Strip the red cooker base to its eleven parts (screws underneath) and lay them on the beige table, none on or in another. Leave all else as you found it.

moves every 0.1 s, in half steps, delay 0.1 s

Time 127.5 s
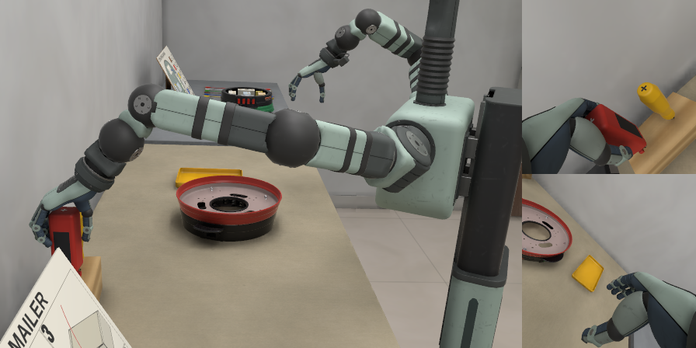C519 R535584659500600500401500515070t512498604i517581606m503581605r489581602e619550673 L422608466498600504599502515052t514494605i518431605m503429605r489434602e514559461

Lm500497500
Lr500499500
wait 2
L503496501
L503492501
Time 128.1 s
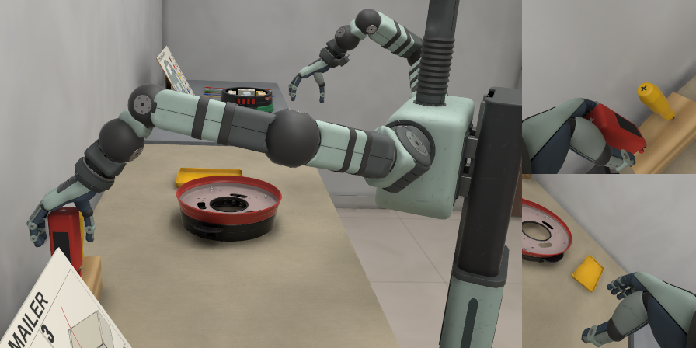C519 R535584659500600500401500515070t512498604i517581606m503581605r489581602e619550673 L422608466498600504599502515065t513500605i518423605m503422605r490422602e514559462

L504472500
L504450500
L503430501
L504422505
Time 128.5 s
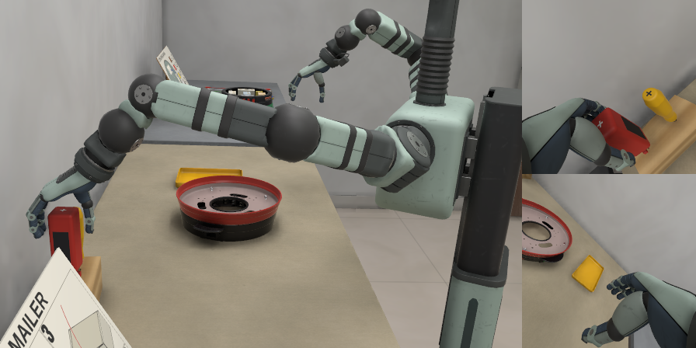C519 R535584659500600500401500515070t512498604i517581606m503581605r489581602e619550673 L422603465498600504599502515065t513499605i518423605m503422605r490422602e514556463

L514430520
L523446540
L531468556
L535490561
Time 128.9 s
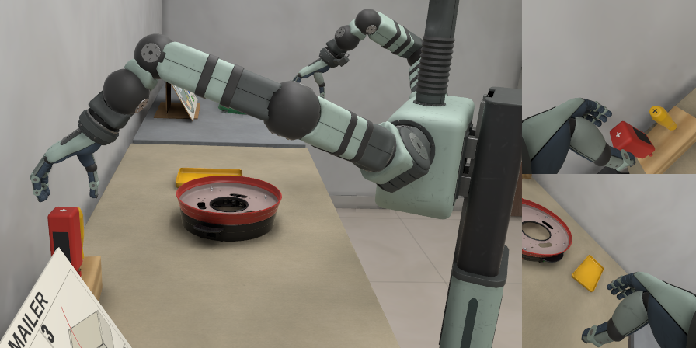C519 R535584659500600500401500515070t512498604i517581606m503581605r489581602e619550673 L424588470498600504599502515065t513499605i518423605m503422605r490422602e515549467

L529500548e512490492
L517500532e507488501
L510498515
hold
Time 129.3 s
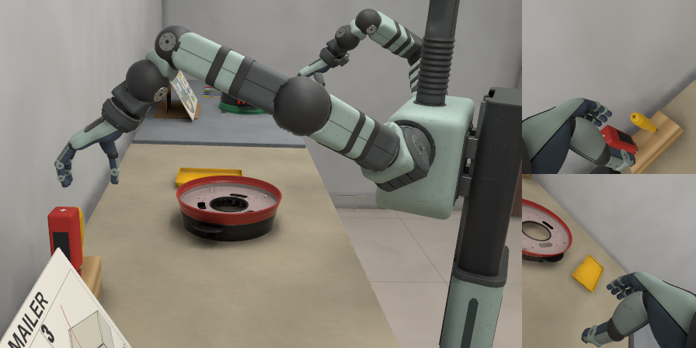C519 R535584659500600500401500515070t512498604i517581606m503581605r489581602e619550673 L430587481498600503599502515065t513499605i518423605m503422605r490422602e518547465

hold
hold
hold
hold
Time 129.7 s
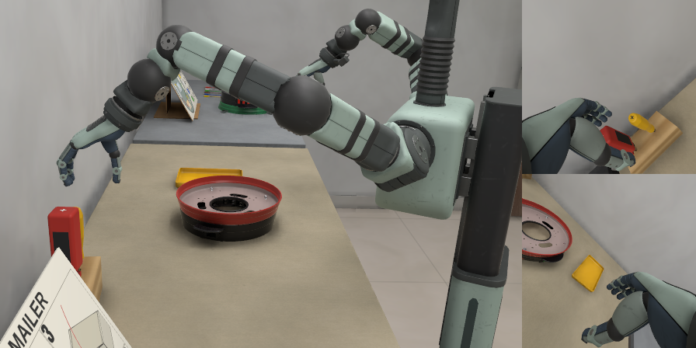C519 R535584659500600500401500515070t512498604i517581606m503581605r489581602e619550673 L430587481498600504599502515065t513499605i518423605m503422605r490422602e518547465

L500500500
hold
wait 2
Li500499500m500501500
Lt500502500i499496500m500511498r500506499
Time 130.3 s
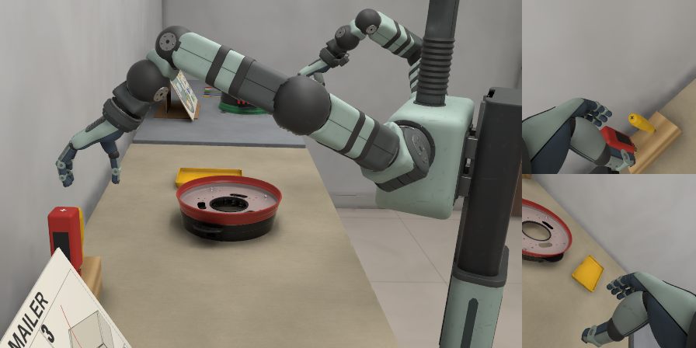C519 R535584659500600500401500515070t512498604i517581606m503581605r489581602e619550673 L430587481498600504599502515065t513499605i518423605m503422605r490422602e518547465

Lt500506500i497492500m501530485r500527492
Lt500510499i496490499m501536469r501542472
Lt500509499i496492499m502529461r502537458
Lr502520464
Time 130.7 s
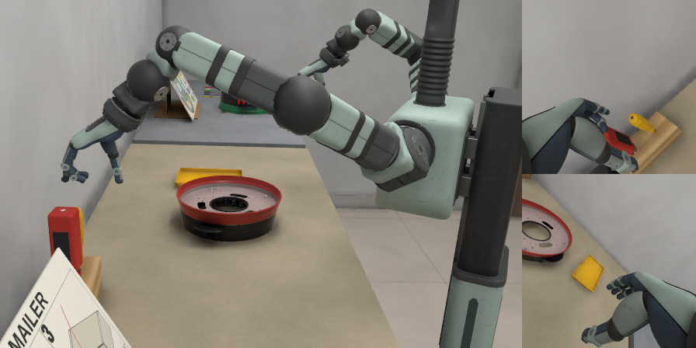C519 R535584659500600500401500515070t512498604i517581606m503581605r489581602e619550673 L430587481498600504599502515060t513507604i515413605m504455585r490456587e518547465

hold
Lm500501495r501501493
Lr500499496
Lt500498501i500501500r500499497
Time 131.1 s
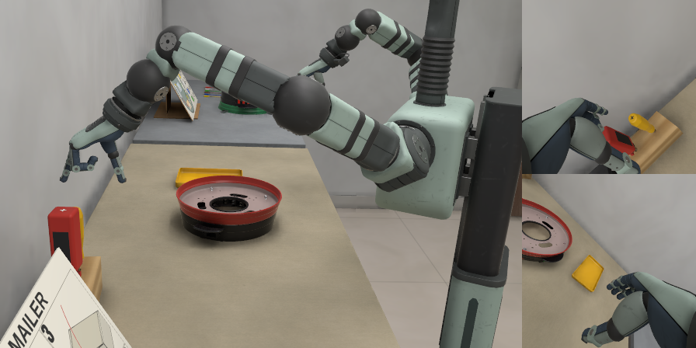C519 R535584659500600500401500515070t512498604i517581606m503581605r489581602e619550673 L430587481498600504599502515060t513510603i513412604m505463563r492467558e518547465

L513498514t500492501i500504501
L526498536t500490497i500507499e511486499
L541498558t500488494i500508495
L553498574498502501500i500509490
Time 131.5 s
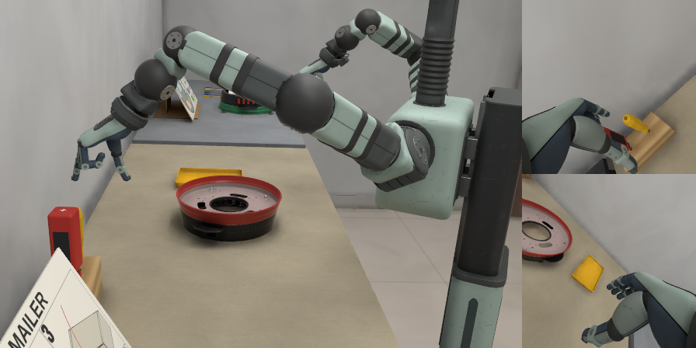C519 R535584659500600500401500515070t512498604i517581606m503581605r489581602e619550673 L433587486498600504599502515050t512504603i513419606m505463563r492466556e519545464

L559504583500504500500i500509487e511480504
L558508585502508499500i500509490
L558516585501514497500i501509495
L557522583503520496500t498506491i501510498
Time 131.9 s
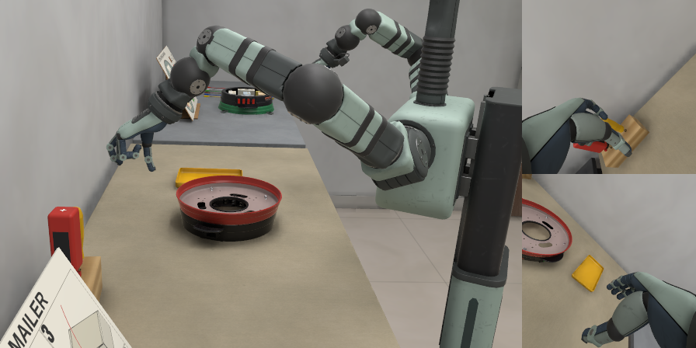C519 R535584659500600500401500515070t512498604i517581606m503581605r489581602e619550673 L446589505498600504599502510030t513490607i513432592m505463563r492466556e522542464

L555528583504524498500t499502488i501510500
L554532581505526497500t499496491i500505500
L556534580505528496500t500492494i500505500
L556534580505530497500t501490496i500504500
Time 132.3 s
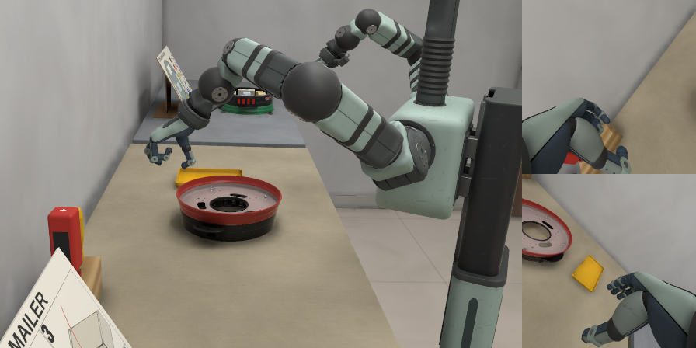C519 R535584659500600500401500515070t512498604i517581606m503581605r489581602e619550673 L458595524501600506600500492027t513492593i514442592m505463562r492466556e521541465

L554534581504530498500t501490498
L554532581504530498500t501491499e480502523
L554534581505530497500t500496500e477504526
L554534581505528497500t500498499i501505498m500500499r500500499e475500532
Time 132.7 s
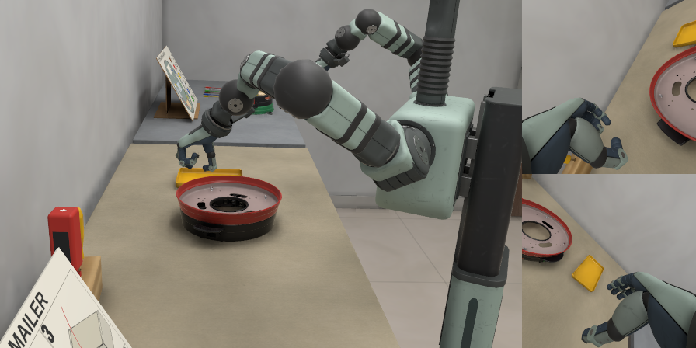C519 R535584659500600500401500515070t512498604i517581606m503581605r489581602e619550673 L470603542504600508595499469014t514480590i514445592m505463562r492466556e518541469

L556534580505528497500t500502500i500500499m501500500r499500500
L556534580505530497500t501499500i500499500m500500501r500501500
L554534581505530496500t501498500i500499500m500500501r500500501
L554534581505528496500t501492498i501506498m500500498r500500499
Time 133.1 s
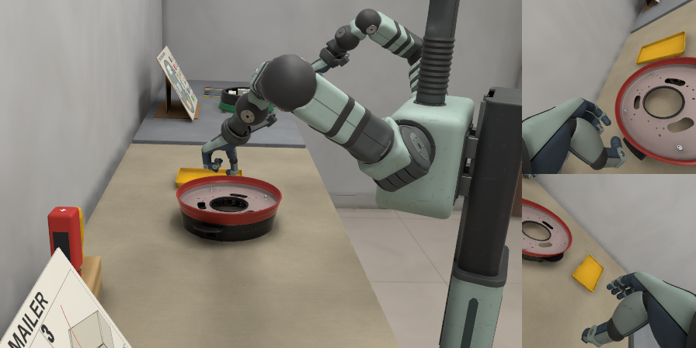C519 R535584659500600500401500515070t512498604i517581606m503581605r489581602e619550673 L482611560508599511586498449013t514480590i515446591m505464563r491467555e513541478

L554534581505528497500t500499500i500500501m500500499r500499500
L556534580504530498500t500499500i500501500
L556532580504530498500t500501501i499496501m500500501r500500501e472516567
L554532581505528497500
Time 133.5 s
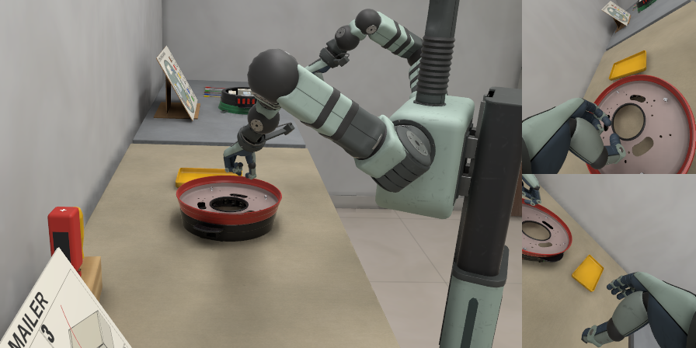C519 R535584659500600500401500515070t512498604i517581606m503581605r489581602e619550673 L496619581513599510570498429009t514477590i515447591m505464562r491466555e506541495

L553534579505528497500
L552536577505528497500
L543544564505522497500
L528554540504514498500
